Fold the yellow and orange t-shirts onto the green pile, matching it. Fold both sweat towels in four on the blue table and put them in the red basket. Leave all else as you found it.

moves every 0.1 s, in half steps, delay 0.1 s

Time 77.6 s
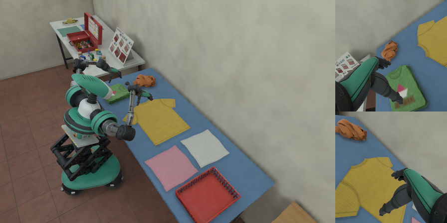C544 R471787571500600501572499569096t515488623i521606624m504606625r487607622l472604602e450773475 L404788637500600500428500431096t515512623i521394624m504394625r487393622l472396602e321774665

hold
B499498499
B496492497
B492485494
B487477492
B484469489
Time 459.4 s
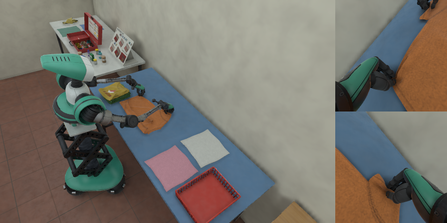C544 R523843597503600505556494582003t515536624i521553626m504556626r488554622l472557609e452788514 L459843653502600500404502472000t515462625i521447626m504447626r487449621l472444609e351796635

Rt500505500m500494500r500494499l500495500 Lt500493498m500503498l500506500
R499510498t500503500i499498499m500494499l500494500 L498512501t502477491i499513495m501507496
Rt501508498i499494498m500497499 Lt505463482i497520491m501511494
Rt502524491i498485494m500493496 L498510501t506458476i496524488m501513493
R501510498t505537482i497477490m501490494 Li496519490
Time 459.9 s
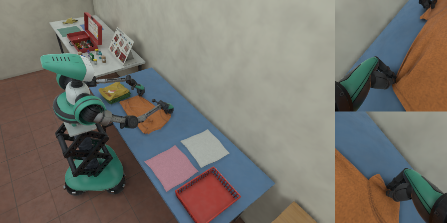C544 R523843597504600505556494582000t515537625i521552626m504551626r488547621l472549609e452788513 L459843653502600500404502472000t514457624i522456624m504447626r487453621l472451609e350796635

Rt506542476i497474487m501488493
hold
Lt507464478i497518490
Rt506541477 Lm501515492
Rt506541477m503489495
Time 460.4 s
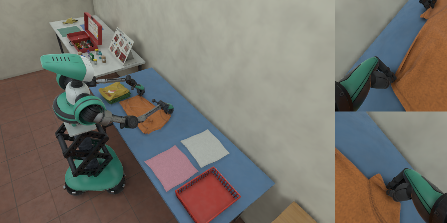C544 R523843597503600505556494582000t515539625i522551626m502549625r488547621l472549609e452788513 L458843653502600500404502472000t513455623i521455624m504446627r487453621l472451609e350796635

L500508500
Rm502489494 Lm500516492
Rm500488493
hold
hold
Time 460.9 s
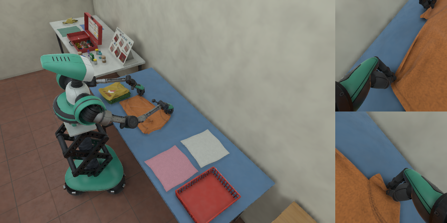C544 R523843597504600505556494582000t515539625i523551626m505550626r488547621l472549609e452788513 L459843652502600500404502473000t512454623i521456624m503446627r487453621l472451609e350796635

R498502499 L499502502
R499492498498502501500 L499496502
R499482498 L498488499
R497474497 L498480499t508468481
R495472495500502500500 L496476499
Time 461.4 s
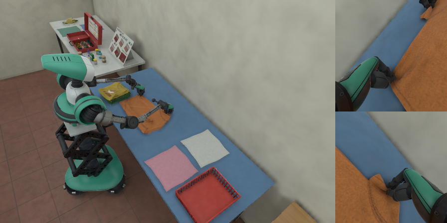C544 R523840597503600504557495582000t515539625i523551626m505550626r488547621l472549609e452788511 L458841653501600500404501473000t512452622i521456624m503446627r487453621l472451609e350796636

R497472495 L499476498
R499474498500502500500 L499478498
R498478499499502502500 L501482498m502517491
R498488499 Lt508468480
hold
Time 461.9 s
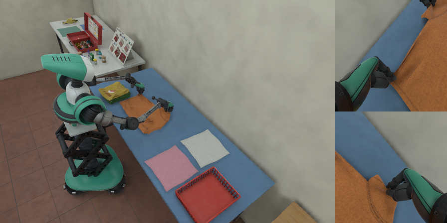C544 R522834596502600504558495581000t515539625i523551626m505550626r488547621l472549609e453788510 L458836652501600500404502472000t512452622i521456624m504446628r487453621l472451609e350795637

hold
hold
R495486497500504500500 L498496499
R491472494500506500500 L496494499
R488466491498508499500 L497492497
R486468490498510499500 L497494497
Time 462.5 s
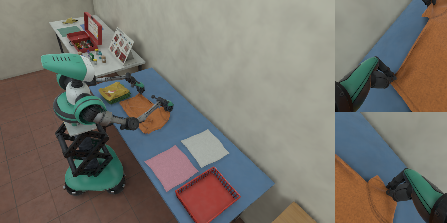C544 R521830595503600503561496579000t515539625i523551626m505550626r488547621l472549609e453789507 L458835652501600500404501473000t512451622i521455624m505445628r487453621l472451609e349795637

R483470487498510499500 L497494497
R481470487500510500500 L497494497
R477472486499510502500 L495494497
R475472483499512502500 L495494497
R471474478498514501500 L493496496
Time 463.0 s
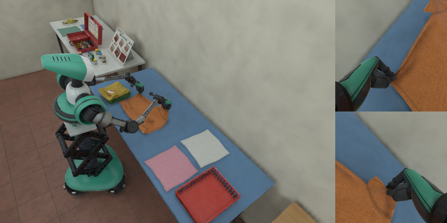C544 R516823592503600503568496573000t515539625i523551626m505550626r488547621l472549609e453791502 L457834651501600500404502473000t512451622i521455624m505445628r487453621l472451609e348795637

R465474474498516501500 L493496494
R462476473499516502500 L491496494
R460482473499516502500 L491498494
R458492470498518501500 L491500494
R458500470497516503500 L492500492
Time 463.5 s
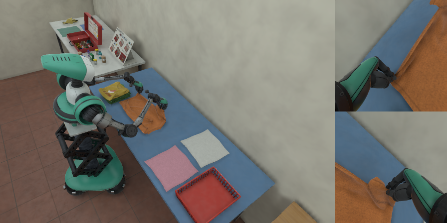C544 R507818585503600502578497563000t515539625i523551626m505550626r488547621l472549609e450795495 L455833650501600500404501472000t512451622i521455624m505445628r487453621l472451609e346795637

R458510470499516504500 L492502492499500502500
R461516469499516504500e485514469 L490504491
R462522471498516501500 L490504491499500502500
R465524474498514501500 L492506492
R468526479499512502500 L493508494499500502500
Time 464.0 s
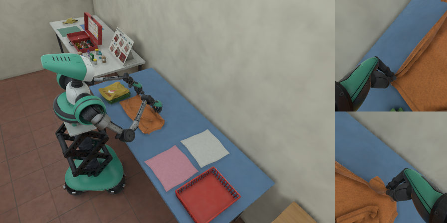C544 R497821577501600500586499551000t515539625i523551626m505550626r488547621l472549609e446799488 L453834648500600500404500472000t512451622i521455624m505445628r487453621l472451609e345795637

R474526483499510502500 L493508494
R477528484499508502500 L493506496
R479530484498506499500 L495508495
R481530487500506500500 L495508495
R484530490500506500500 L495510495
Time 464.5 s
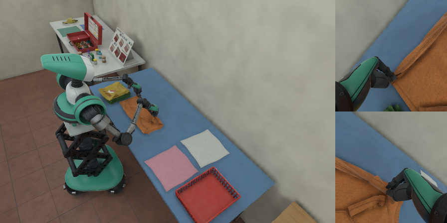C544 R491828573501600500590499544000t515539625i523551626m505550626r488547621l472549609e442803483 L451836646500600500404500472000t512451622i521455624m505445628r487453621l472451609e343796637

R486532490499506502500 L497510497
R487530493500506500500 L497510497
R493520496
L498502499
hold
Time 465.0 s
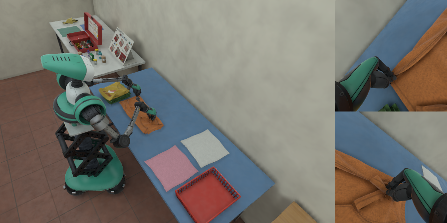C544 R488835571501600500591499540000t515539625i523551626m505550626r488547621l472549609e439805481 L450838646500600500404500473000t512451622i521455624m505445628r487453621l472451609e342797637

hold
R497500497 L497498497500502500500
R495500497 L491494494
R493500494 L488494491500504500500
R493498494 L486494490500504500500
R493498494499500502500 L486496490500504500500
R493500496 L484498490500504500500
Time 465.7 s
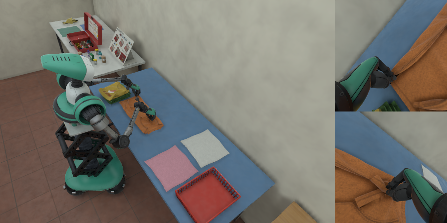C544 R486835570500600500591500540000t515539625i523551626m505550626r488547621l472549609e438805480 L448837644500600500403500475000t512451622i521455624m505445628r487453621l472451609e339797637

R491502496 L485500488500506500500
R491502494 L486502490
R493500494 L488502491500504500500
R495500497 L489502493
L493502494
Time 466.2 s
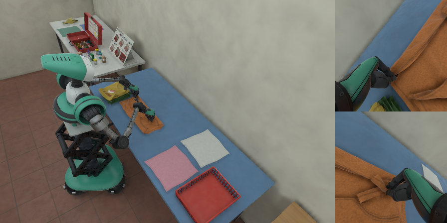C544 R485835569500600500591500540000t515539625i523551626m505550626r488547621l472549609e438805479 L445837641500600500402500479000t512451622i521455624m505445628r487453621l472451609e336797637

hold
hold
hold
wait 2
R501500502499498502500t505540478i496476488m500489494r500501501l500501500 Lt507470482i497517491m500516491r500499500
R501500504t503525488i497489495m499498497r499508501l499506500 L502500501499502502500t505485492i499502499m499507495r499492501l498494501
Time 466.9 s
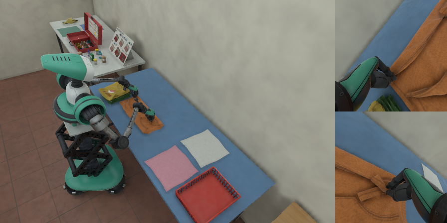C544 R485835569499600500591501541000t515539625i522551626m507550626r488547621l472549609e438805479 L444838641500600500402500479000t512451622i521455624m505445628r487453621l472451609e335797637

R502498507499498504500t501500498i499507499m498511499r499518502l498519501 Lt503511501i500487501m499493497r499482502l499484501
R504498507497496503500t500485500i499517499m497518500r500519501l499520501 L502502501499500504500t503525503i501476502m501489497r500481501l500482500
R504498509497496505500t501481501i500517499m498518500r501511499l501513500 Lt504528503i501481501m501486498r501489499l501485499
R504498509t500484501i500513500m499510500r501507499l501507499 L502500499499500504500t502517502i500486501r501493499l501492499
R504498509499498504500t500495500i500504500m500503500r500504499l501504499 L502500499t501505500m500495501l501495500
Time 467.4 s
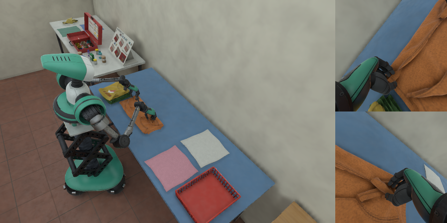C544 R485835571496600498590505543032t515524624i521570625m504571625r488567622l471570610e439804482 L444838641497600500402497479030t515477624i522433625m504431624r487433622l472430609e337796637

R502498507499498504500 L502500501m500499501r500497500
Ri500499500m500499500 Ll500499500
hold
hold
hold
R507500514497498503500 L499502498499500504500
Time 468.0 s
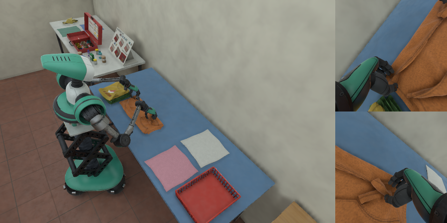C544 R486835572494600497590507544032t515523624i521570625m504570625r487570622l472573609e440804483 L445838641497600499402497480032t515477624i521430626m504430625r487430622l472428609e338796637

R512500526496496507500 L499502496498500506500
R512500532496494509500 L498502493498500506500
R507502529496496509500 L496502493498500506500
R502502523496496509500 L492500490498500508500
R497506518496494509500 L489500487498500508500
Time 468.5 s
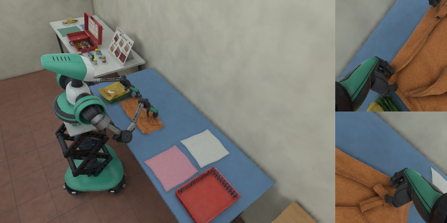C544 R487835579487599493587515547032t515523624i521570625m504570625r487570622l472573609e443803492 L443839639491600498403491480032t515477624i521430626m504430625r487430622l472428609e339796637

R491516510496494509500 L486500482498502506500
R486524505496494507500 L483500479498506506500
R480520497497494505500 L482498481498506506500
R475510491497496503500 L484498481499506504500
R471502484 L486498484499506502500
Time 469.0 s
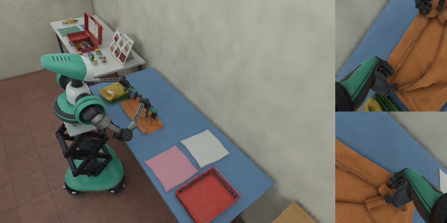C544 R483840579481598488584522550032t515523624i521570625m504570625r487570622l472573609e442803494 L439839635487599497402486483032t515477624i521430626m504430625r487430622l472428609e338796638

R467500477 L490496485
R467498475e494506467 L490492485500506500500
R473496476 L490488483501510498500
R477494477502498499500 L491478481501512496500
R481492478 L493468480501514496500
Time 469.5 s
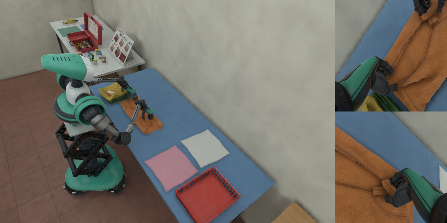C544 R475839573482598489583521551032t515523624i521570625m504570625r487570622l472573609e440805486 L437836630488599499401488491032t515477624i521430626m504430625r487430622l472428609e335796638

R484488481501498498500 L494464478499516496500
R490486485501498498500 L493462480499516496500
R495486488503498497500 L491466481499516496500
R500484492503498495500 L491472481500518494500
R505484489504498493500 L491478481500518494500
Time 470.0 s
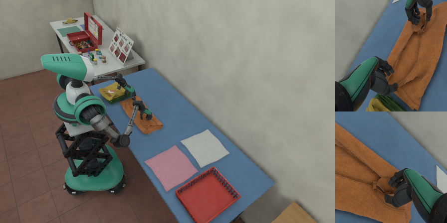C544 R474835570486599491583517553032t515523624i521570625m504570625r487570622l472573609e439805481 L435827625493600501400493507032t515477624i521430626m504430625r487430622l472428609e333794640

R510484486504498493500 L490480483497518495500
R515484483504498493500 L490480483497516495500
R517482482506498493500 L492482483499516496500
R518484480506498493500 L491486485499516496500
R518484478504498493500 L490486485499514496500
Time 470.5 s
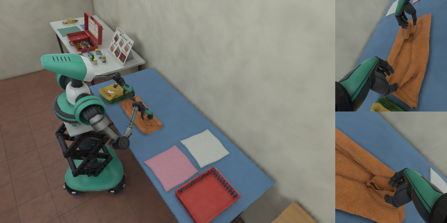C544 R478831565492600495583509555032t515523624i521570625m504570625r487570622l472573609e439803475 L433823621497600500402497521032t515477624i521430626m504430625r487430622l472428609e330792642

R518484478503498495500 L489488487499514496500
R518484480503498495500 L491490487499512496500
R512490487 L496494493499508498500
hold
hold
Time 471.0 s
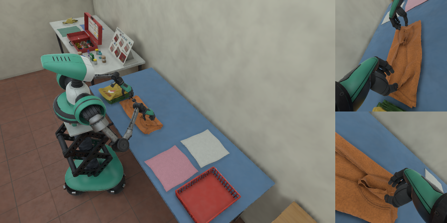C544 R481829562495600497583505556032t515523624i521570625m504570625r487570622l472573609e440801470 L431821619500600500404500528032t515477624i521430626m504430625r487430622l472428609e328791642

hold
R502502499t500494500i500506500m500506500r500506500l501506500
R503506497501500498500t500489500i500511500m500512500r500512500l501511500
R503508497t500484500i500515500m500516500r500514500l500515500
R503508497502500499500t500483500i500517500m500517500r500516500l500515498
